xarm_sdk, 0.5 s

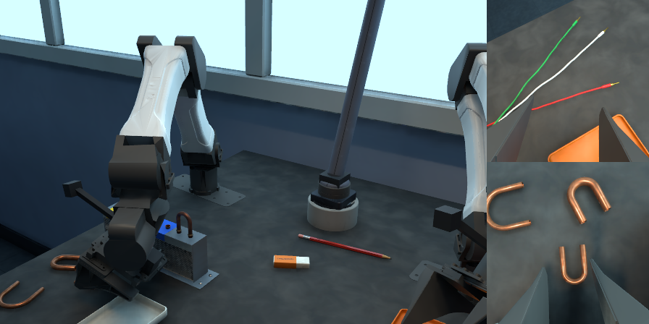R 442 -189 25, 14 -43 -89, -95 -31 0, 50. L 307 308 87, 67 -21 -71, -52 -82 -25, 75. Camera 820 448 507, -71 -59 -38, -64 77 -1
right.set_servo_cartesian([442.1, -189.2, 24.8, -179.9, -26.6, -72.1])
right.set_gripper_position(562)
left.set_servo_cartesian([307.4, 307.8, 86.9, -160.4, -41.3, -45.7])
left.set_gripper_position(850)

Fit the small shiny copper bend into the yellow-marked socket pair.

right.set_servo_cartesian([436.9, -186.6, 14.7, -179.0, -27.2, -76.9])
right.set_gripper_position(556)
